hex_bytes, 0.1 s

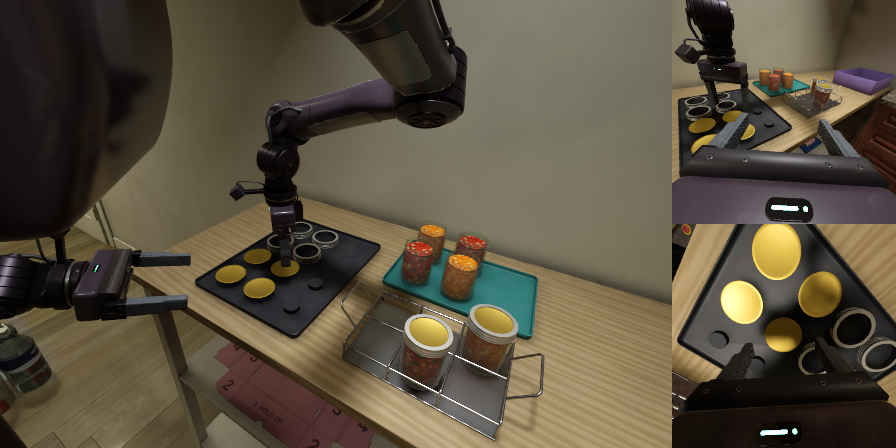R -109 405 616, 0 100 0, -23 0 97, 88. L -234 321 398, 93 17 33, 33 0 -94, 100. Base. Camera 476, 1 48 88, 100 -3 0

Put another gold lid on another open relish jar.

8017FB88B80080080032D800800800800800800162800800800
